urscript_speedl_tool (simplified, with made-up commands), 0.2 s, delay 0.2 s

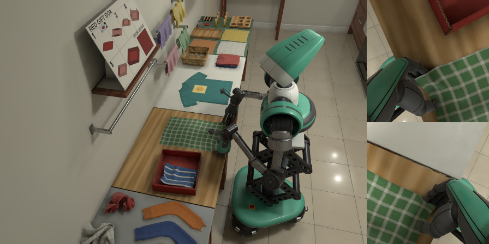R 196 1267 1344, -48 66 -57, 20 72 66, 41, tips 15 18 124, 21 75 126, 4 74 125, -12 76 122, -28 78 109. L 138 1267 1137, -14 66 74, 14 -73 67, 42, tips 15 -18 124, 21 -75 125, 4 -74 125, -12 -77 122, -28 -78 109. Base. Camera 1303, -4 68 73, 100 6 0

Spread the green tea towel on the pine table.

right: speedl(in_tool([0.014, 0.019, -0.057, 0.00, 0.00, 0.00]), a=5)
right: rq_move(127)
right: set_thumb([0.000, 0.000, 0.000])
right: set_index([0.000, 0.000, 0.000])
right: set_middle([0.000, 0.000, 0.000])
right: set_ring([-0.002, -0.015, 0.001])
right: set_little([0.000, 0.000, 0.000])
left: speedl(in_tool([0.015, -0.018, -0.058, 0.00, 0.00, 0.00]), a=5)
left: rq_move(125)
left: set_thumb([0.000, 0.000, 0.000])
left: set_index([0.000, 0.000, 0.000])
left: set_middle([0.000, 0.000, 0.000])
left: set_ring([0.000, 0.011, 0.000])
left: set_little([0.000, 0.000, 0.000])
set_base([0.000, 0.000, 0.00])
